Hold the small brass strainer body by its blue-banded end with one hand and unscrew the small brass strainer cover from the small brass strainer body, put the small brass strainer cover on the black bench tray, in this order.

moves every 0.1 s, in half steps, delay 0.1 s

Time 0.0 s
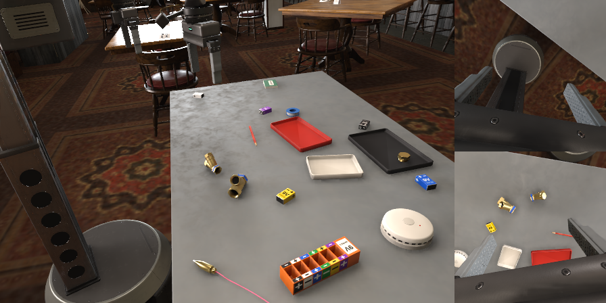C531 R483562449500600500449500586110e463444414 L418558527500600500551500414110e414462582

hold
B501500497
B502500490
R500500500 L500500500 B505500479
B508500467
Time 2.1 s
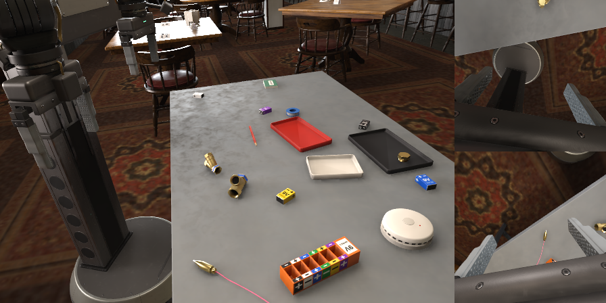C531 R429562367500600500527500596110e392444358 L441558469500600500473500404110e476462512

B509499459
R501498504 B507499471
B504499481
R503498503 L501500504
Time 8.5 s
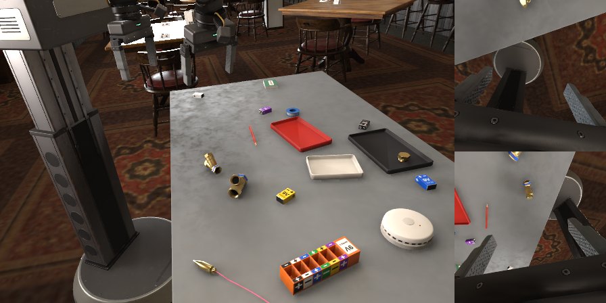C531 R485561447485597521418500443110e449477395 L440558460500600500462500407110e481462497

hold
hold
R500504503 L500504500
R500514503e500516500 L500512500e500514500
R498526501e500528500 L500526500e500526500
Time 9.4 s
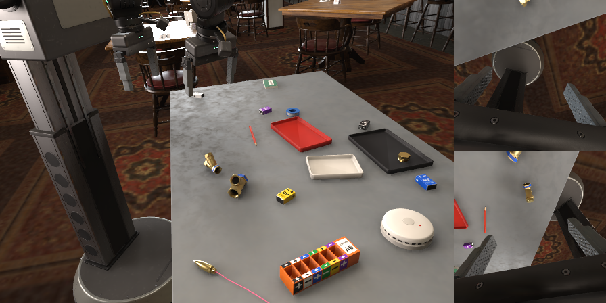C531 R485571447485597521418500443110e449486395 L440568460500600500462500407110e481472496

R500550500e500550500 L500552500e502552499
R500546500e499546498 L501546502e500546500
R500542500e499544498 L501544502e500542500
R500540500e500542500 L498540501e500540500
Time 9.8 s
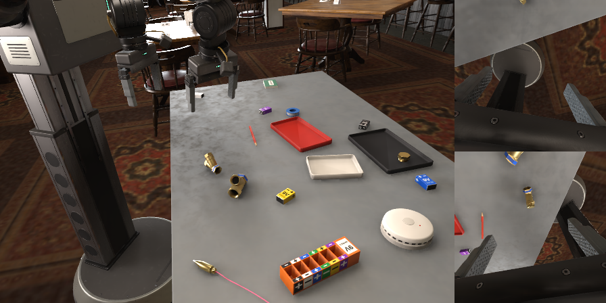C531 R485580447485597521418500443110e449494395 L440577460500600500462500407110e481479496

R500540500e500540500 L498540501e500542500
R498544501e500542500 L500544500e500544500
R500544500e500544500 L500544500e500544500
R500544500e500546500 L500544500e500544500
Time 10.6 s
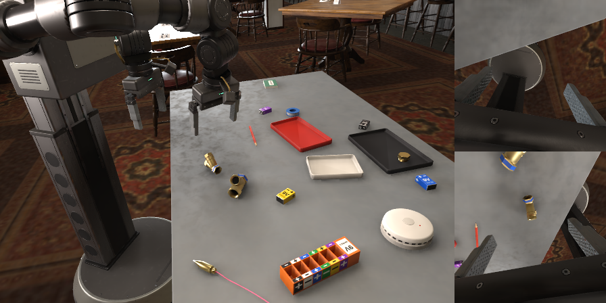C531 R485596447485597521418500443110e449510395 L440593460500600500462500407110e481496496

R500542500e500540500 L500542500e500540500
R500542500e500542500 L500542500e500542500
R500540500e500542500 L500542500e500542500
R500540500e500542500 L498540501e500542500
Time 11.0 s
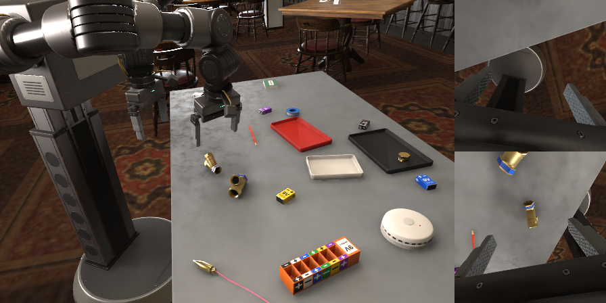C531 R485605447485597521418500443110e449520395 L440602460500600500462500407110e481506496

R500538500e499540498 L500538500e498538501
R500530500e497534500 L500530500e498532504
R500518500 L500518500e498520504
hold
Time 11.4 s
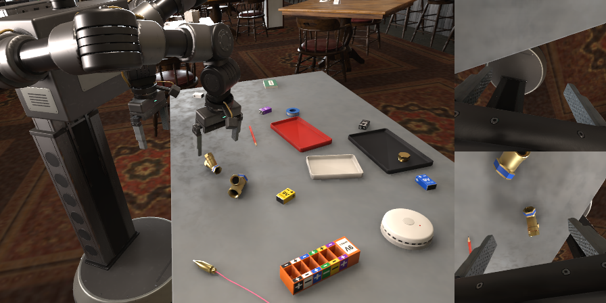C531 R485611447485597521418500443110e449526394 L440608460500600500462500407110e481511496

hold
hold
R498502501
hold
R500500500500500500460 L500500500500500500460
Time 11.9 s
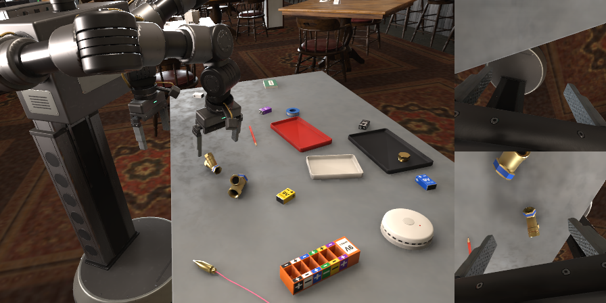C531 R485611447485597521418500443110e449527395 L440608460500600500462500407110e481512497

R500502500500500500460 L507502502496494498460
R498504501500500500460 L514504504492488494460
R500508503 L524508506485480492460
R500508503500500500460 L531510506481474490460
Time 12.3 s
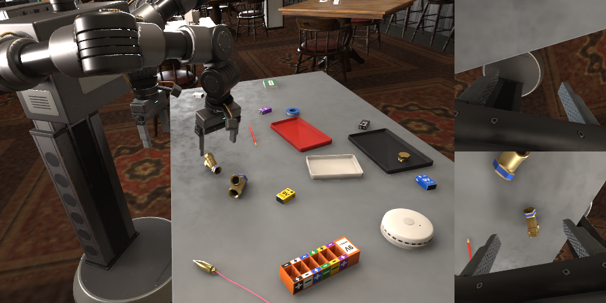C531 R485612447485597521418500443082e449527395 L442609461503600495469497405078e482512498

R501510502500500500473 L534512506478470490463
R498510501 L535512507478470490500
R498510501 L535510507477470491500
R498510501 L535510507475470492500
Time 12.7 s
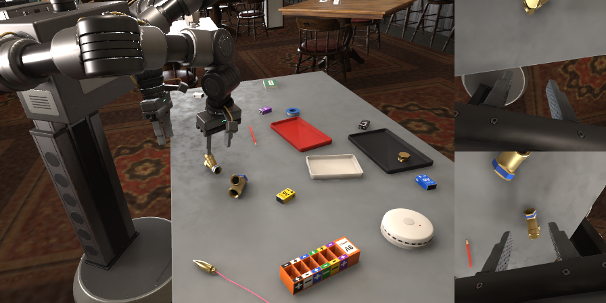C531 R484614447485597521418500443055e449529395 L449611462512598482488484402040e486514501

R501510502 L535510507475470492500
R500510503 L535510507475470495500
R498510501 L535508507475472495500
R498510501 L532508507473472496500
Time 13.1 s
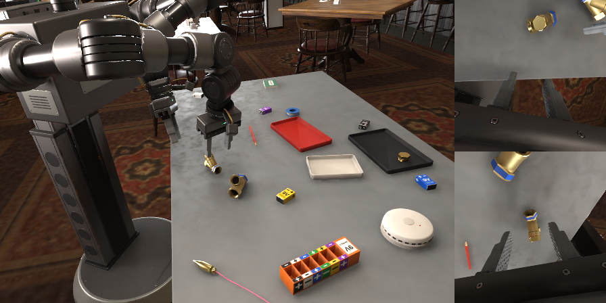C531 R485616448485597521418500443055e450530395 L455613463519594471504469405041e488515503

R498510501 L532508507473472496500
R500508503 L534510506472474497500
R498510501 L535508507472474497500
R501510502 L535510507470474499500
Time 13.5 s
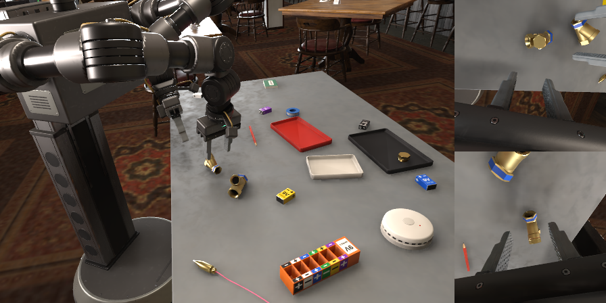C531 R484617448485597521418500443055e450531395 L461615464528587459520453414041e490518505

R498510501 L533508509470474499500e494508487
R498508501 L533508509472476500500e483492480
R498508501 L532506507472478500500
R498508501 L528504505476482502500
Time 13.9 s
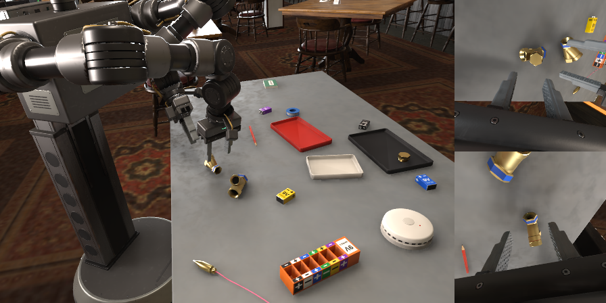C531 R484620448485597521418500443055e450533395 L469616466537576446535436432041e489520503

L519504505481486503500
R501504502 L517504504487490500500
R500502500
L502500499497498500500
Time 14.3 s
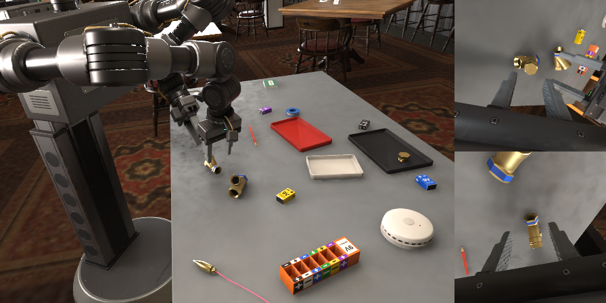C531 R484621448485597521418500443055e450533395 L472617467540571442540430441041e488522501

hold
L501500502
hold
R498510504500502500500 L502504499
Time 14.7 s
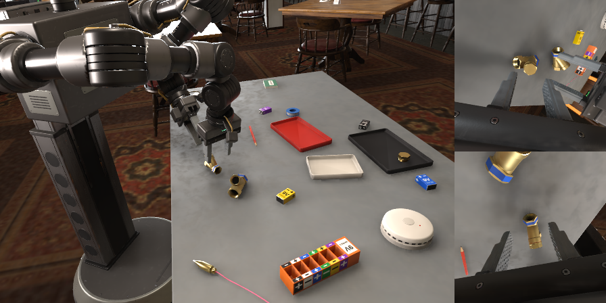C531 R484621448485597521418500443055e450533395 L472617467540571442540429442041e488522501

R494530508 L504508492
R492548512 L508514488
R493554514 L510520487
R493550514 L513520487
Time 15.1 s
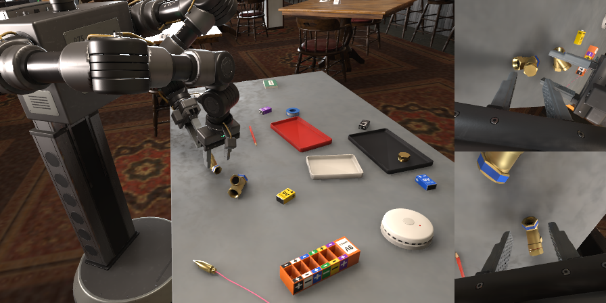C531 R483628450485597521417500444055e451539396 L473619465540571442540430442041e492527505

R493544511 L509516489
R494532508 L508510494499500498500
hold
hold
